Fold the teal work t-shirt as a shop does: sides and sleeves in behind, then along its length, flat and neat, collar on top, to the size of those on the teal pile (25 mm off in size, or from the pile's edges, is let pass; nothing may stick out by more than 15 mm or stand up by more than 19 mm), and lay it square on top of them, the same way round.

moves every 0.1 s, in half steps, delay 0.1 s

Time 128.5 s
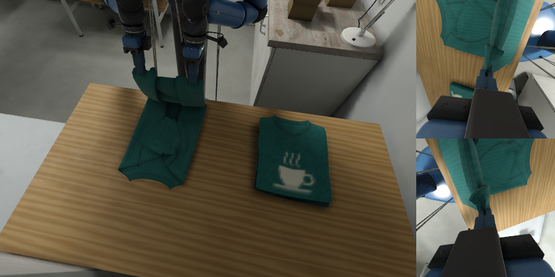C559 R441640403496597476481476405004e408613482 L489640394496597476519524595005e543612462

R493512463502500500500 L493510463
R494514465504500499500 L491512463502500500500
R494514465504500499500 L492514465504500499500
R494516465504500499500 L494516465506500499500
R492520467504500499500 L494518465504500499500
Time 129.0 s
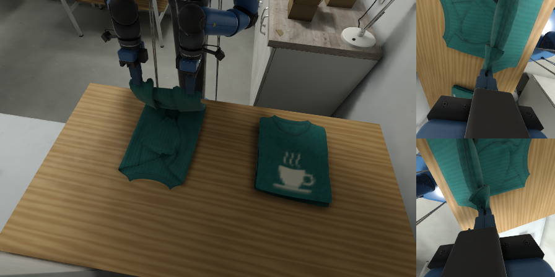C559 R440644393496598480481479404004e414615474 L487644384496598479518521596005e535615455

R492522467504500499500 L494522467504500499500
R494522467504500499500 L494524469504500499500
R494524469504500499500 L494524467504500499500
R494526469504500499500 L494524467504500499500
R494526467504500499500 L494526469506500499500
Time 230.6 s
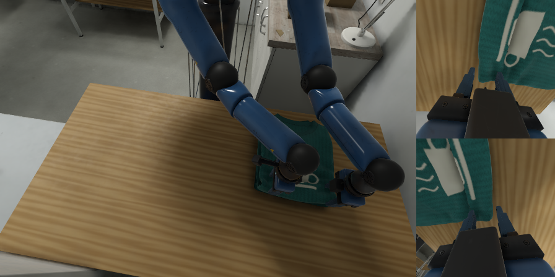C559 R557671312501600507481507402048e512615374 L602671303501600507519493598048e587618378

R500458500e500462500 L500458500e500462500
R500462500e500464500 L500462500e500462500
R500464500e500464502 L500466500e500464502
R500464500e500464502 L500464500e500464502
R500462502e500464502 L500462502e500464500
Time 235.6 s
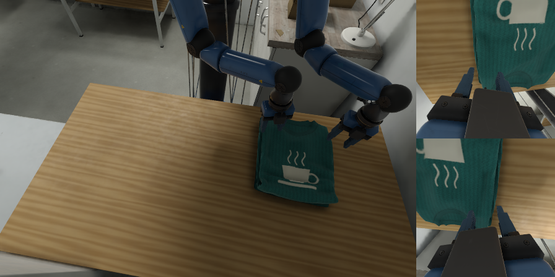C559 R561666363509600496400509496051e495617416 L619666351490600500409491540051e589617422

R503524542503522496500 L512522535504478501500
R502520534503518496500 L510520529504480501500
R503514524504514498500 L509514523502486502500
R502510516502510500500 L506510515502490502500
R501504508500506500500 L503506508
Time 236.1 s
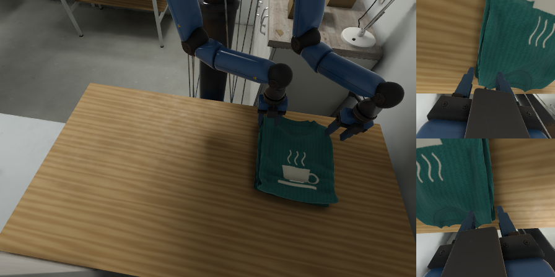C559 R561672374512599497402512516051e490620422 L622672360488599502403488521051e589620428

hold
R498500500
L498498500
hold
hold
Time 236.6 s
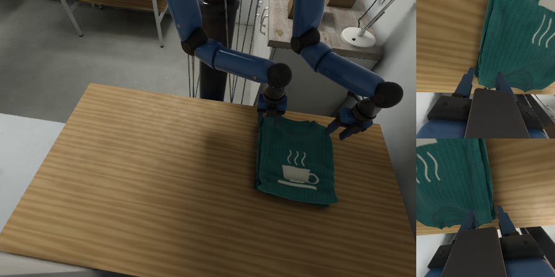C559 R561673375512599497403512519051e490620423 L622672361488599502403488519051e589620429

R499512496 L500512500
R499526490 L500526498
R499532492 L500532498
R499530496 L500530500
R500528500 L500528500
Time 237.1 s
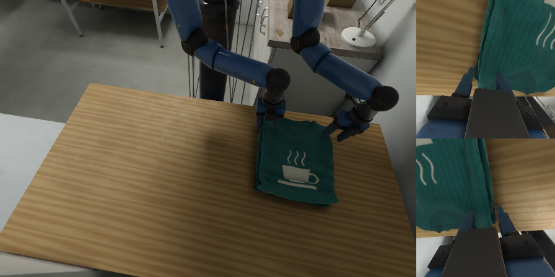C559 R561677373512599497402512519051e490620423 L622677361488599503403488519051e589620428

R500524500 L500526502
R498520500 L500520502
R500518500 L500518500
R500516500 L500514500
R500510500 L500512500
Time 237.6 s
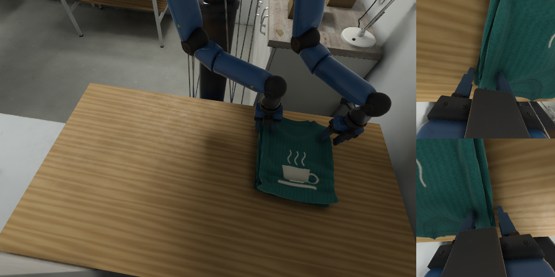C559 R561684373512599497402512519051e490620422 L622684361488599502403488519051e589620428

R500508500 L500508500
R500508500 L500506500
R500506500 L500508500
hold
R500506500
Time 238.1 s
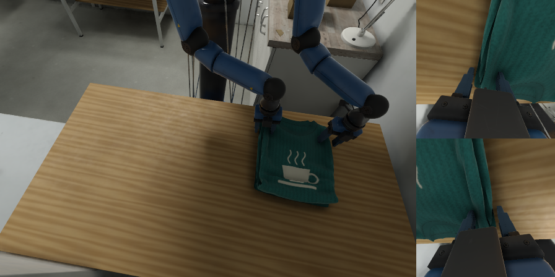C559 R561686373512599497403513519050e490620422 L622685361488599502403488519051e589620428

hold
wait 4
R500504500500500498496 L498504500500500502496
R502504500499500494491 L496504501501500506491
R504504499 L494504501501500506500
R504502499499500496487 L494502503502500504488
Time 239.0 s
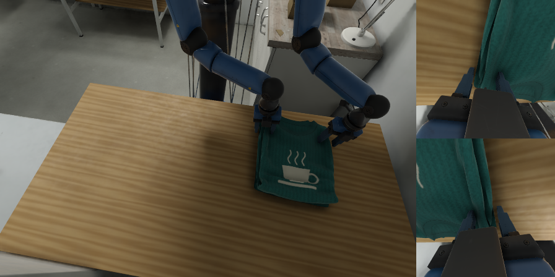C559 R561686373515599496403515519050e489621423 L622686361485599502403485519049e590619428

R504504499499500496500 L496504502502500504500
R504504499501500496494 L496504501501500504495
R504504499499500494500 L494504501501500506500
R504504499499500494495 L496504501503498506494
R506502499499498494500 L494504501503500506500
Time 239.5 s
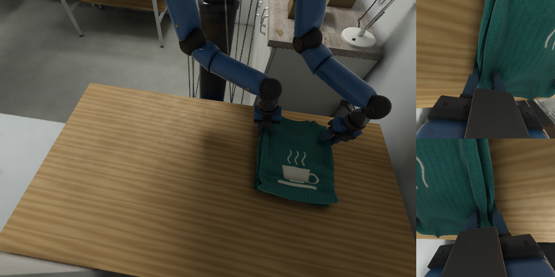C559 R563686373520598495404521519032e488621424 L621685362480598503404480519032e590619427

R504504499499498496500 L496504501501500506500
R504504499500500498500 L496504502
R504504499 L496504502
hold
hold
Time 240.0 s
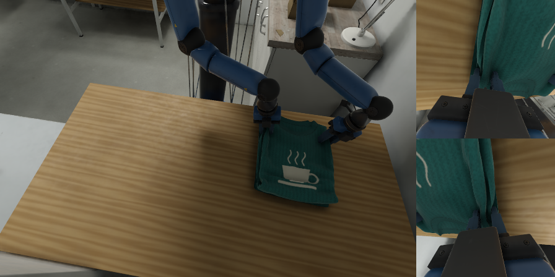C559 R564686372523597495405524518027e487621424 L620685362476597504405476518027e591619426

R504502501500500500495 L496502501500500500495
R504502501500500500490 L496502501502500500490
R506502499 L494502503
R508502499500500498490 L494502503500500500490
R508500499 L492502503500500500490
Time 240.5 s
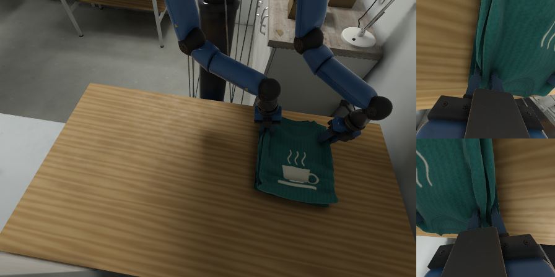C559 R564686372523597495405524518025e488621424 L619685362477597505405476518019e591619426

R506502499500500500491 L494502501500500500491
R506502499 L494504501
R504502499500500502497 L494504501500500500497
hold
R502504502
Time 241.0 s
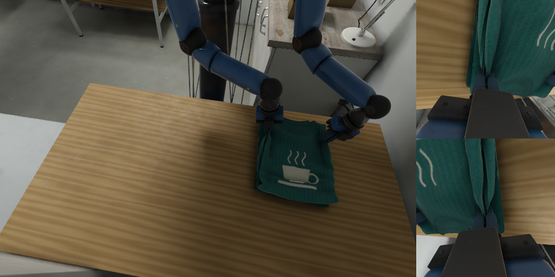C559 R566685372524597494405525518009e489621423 L617685362477597504405476518010e590619427

L498506500502500502495
L498506500500500502495
L500506502500500500500
hold
hold
hold
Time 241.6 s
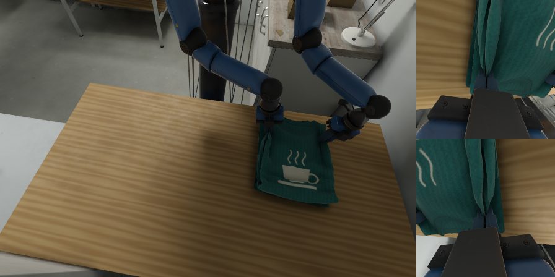C559 R566685372524597494405525518009e489621423 L617685362476597504405476518007e590619427

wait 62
R500502502 L498504500
R498500502 L498500500
R498498502 L500498502
R498494500 L500496502
R498490502 L502492502
R498488502 L502490502
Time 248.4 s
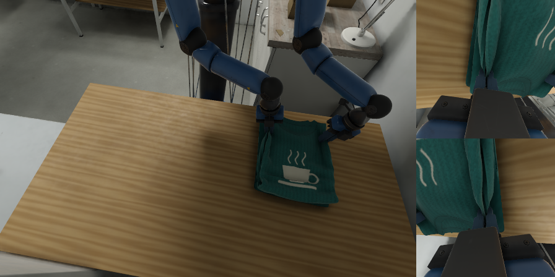C559 R566684372524597495405524518009e488621424 L617684362476597504405476518007e590619427

R498488502 L502490502
R498488502 L502490502
R501490504 L502490502
R501492504 L502490504
R501492506 L501492506
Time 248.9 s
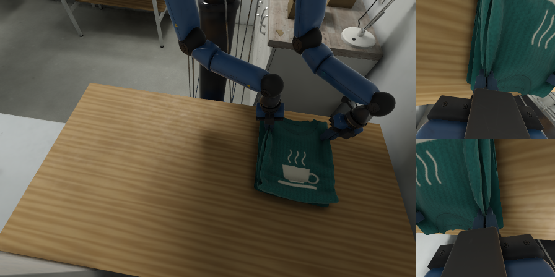C559 R565681373524597495405524518009e488621424 L618681362476597504405476518007e590619428

R499492508 L501492508
R499492510 L503492510
R502492512 L503492512
R502494512 L503494512
R502496514 L503494512
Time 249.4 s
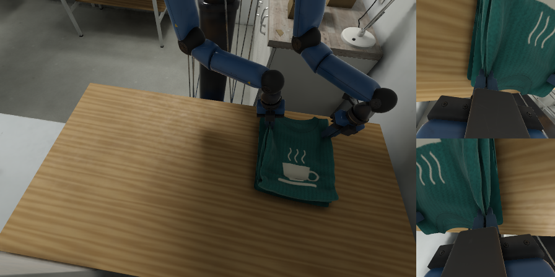C559 R566679375524597495405524518009e487621425 L619679365476597504405476518007e589620429

R502496514 L503496512
R501496510 L503496512
R501498508 L501498508
R501500506 L501500506
hold
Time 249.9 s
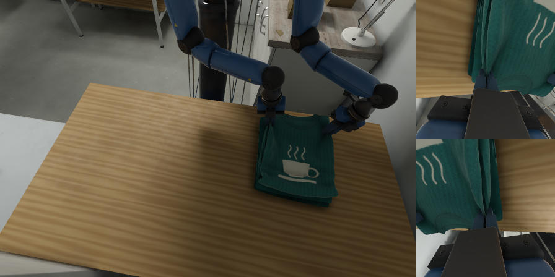C559 R566678378524597495405524518009e486622426 L620678367476597504405476518007e589621431

hold
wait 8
R498498502
hold
hold
R500500500
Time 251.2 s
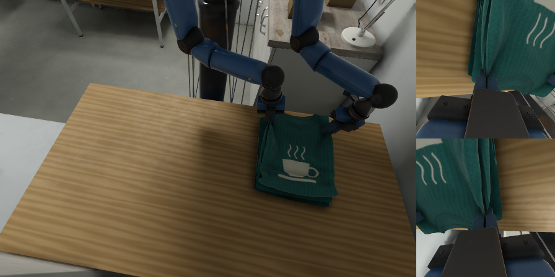C559 R566678378524597495405524518009e486622427 L620678368476597505405476518007e589621431

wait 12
R501500504 L501498504
R501500506 L501498506
R501500510 L501500510
R502500512 L503502512
R502502512 L503502512
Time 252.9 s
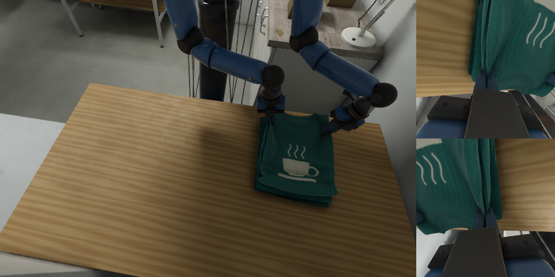C559 R566678379524597495405524518009e486622427 L620678369476597505405476518007e588621432

R502504512 L502504512
R502506512 L502506512
R501506510 L501506510
R501508508 L501506508
R501508508 L501508508
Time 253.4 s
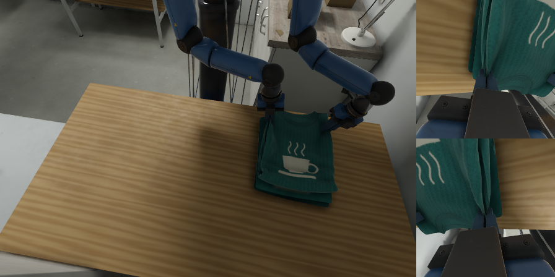C559 R567679382524597495405524518009e485622428 L620679372476597504405476518007e588622434

R503508506 L501510506
R502510504 L501510504
R502512504 L499510504
R502510502 L499510504
R500508502 L498508502
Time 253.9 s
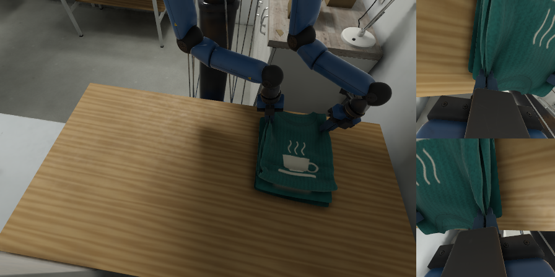C559 R567682384524597495405524518009e485622429 L620682373476597504405476518007e587622435

R500506500 L498506502
L498506502
hold
hold
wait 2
R500500502502500500506 L498502502500500500508
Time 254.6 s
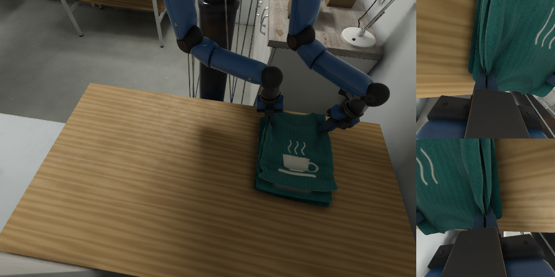C559 R568684384524597495405524518009e486622428 L620683373476597504405476518007e587622435

R500500502502500500515 L500502502500500500517
R496500501 L502502500
R494502501500500500517 L506502499502500500517
R492502501500500502500 L510502499500500498500
R490500501501500506509 L510500497499500494510
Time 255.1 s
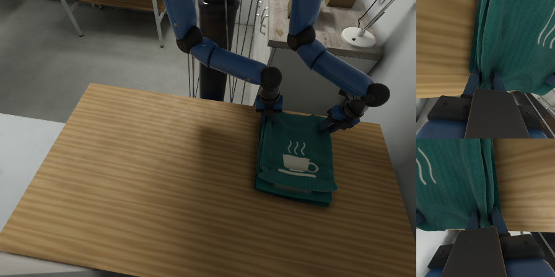C559 R567684384524597495405524518035e485623429 L621684374477597504405476518034e587622435

R488498503501500510500 L510498497498500488500
R488498503502500514508 L512498497496500486508
R488500502502500512500 L512500498497500488500
R490500501501500510500 L510500499499500492500
R492500501 L508500499499500494500
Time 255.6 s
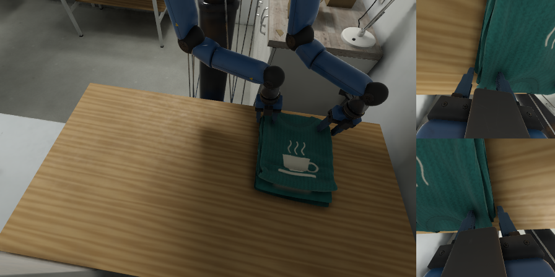C559 R564684385515599496403515519052e487622428 L624684373485599502403485518052e586622436

R496498501502500504500 L506498499499500496500
R496492501 L502492500
R498484500 L500484500
R498480502 L500478500
R500474502 L500474500
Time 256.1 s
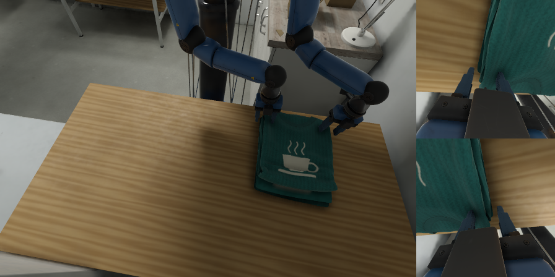C559 R562682385511599498402512519052e487622427 L625682373488599502402488519052e586622437

R500470500 L500470500
R502468500 L500470500
R500472500 L500472500
R500478500 L500478500
R500488500 L498486500
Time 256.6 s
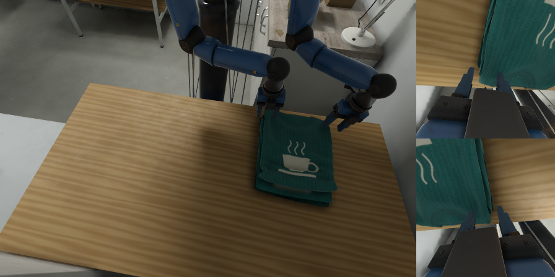C559 R562674385511599498402512519052e487622427 L625674373489599502402488518052e586622436

hold
hold
hold
R499496496498496500500 L499498496498504498500
R499494490498492502497 L497494492498508498497
R498490486499486504500 L497492488498514498500
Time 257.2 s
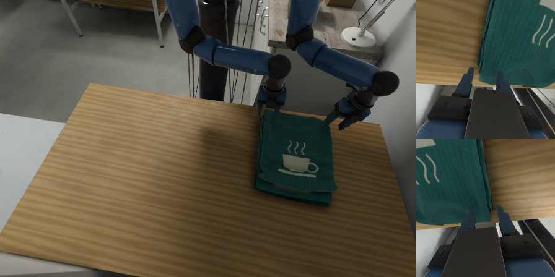C559 R562673385511599497402512518052e488622427 L625673372489599502403489520052e586622436

R498488482497482504500 L496488482496518497500
R497486476495478505500 L493486477494522497496
R496484472495476507492 L491484473494524497492
R496484468495474509500 L490484471493526495500
R496484468495472509496 L490484469491528495496
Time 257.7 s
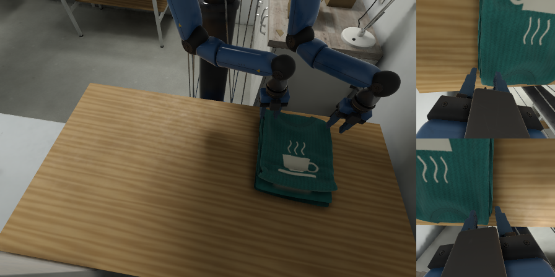C559 R562669379507600496400507499040e491620424 L624669367492600499408493537041e586622434

R498484468495470507500 L490484469491530495500
R498486468495470507496 L490486469491530495496
R498486468495472507500 L490488469491530495500
R496488468493472509497 L490488469494528497497
R496490466493472509500 L490490469494528497500
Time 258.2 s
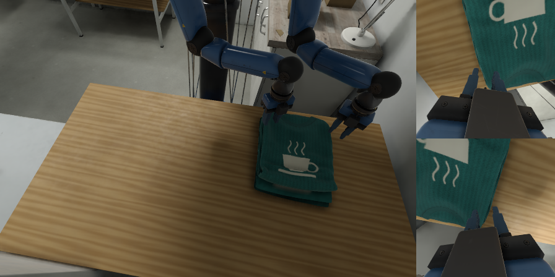C559 R561665370502600492404500472032e495618420 L621665358496600493422501562033e586621431

R498492466495470507496 L490492469491530495496
R498494466495470507500 L488496469491530495500
R498496468495472507496 L488496469491528495496
R498498468495472507500 L490496469493528495500
R498500468495470507496 L490498469493528495496
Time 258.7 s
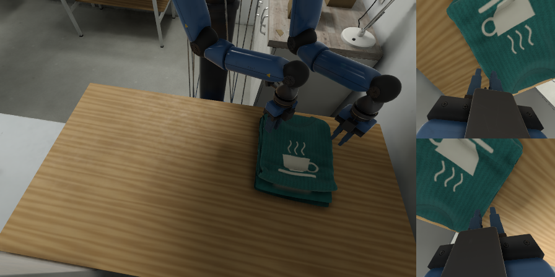C559 R560664361498599487416491447021e498616416 L618664350497599487442509581022e586620428

R498500468495470507500 L490500469493530495500
R496500468497472506497 L488500469493530495497
R498498466497472506500 L488500469493528495500
R498498466497470506496 L488500469495528495496
R498500468497470508500 L488498469495530495500
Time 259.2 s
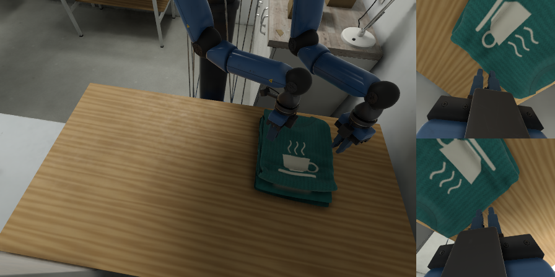C559 R560664351496598482435484426014e501614412 L615664341498598482467516593015e586619424

R498500468495472509500 L488500469493530495500
R498502468495472507500 L490502469494530497500
R498502468497470506496 L488502469496530497496
R498502468497470506500 L488502469493528495500
R498502470497474504495 L488502471493526495495
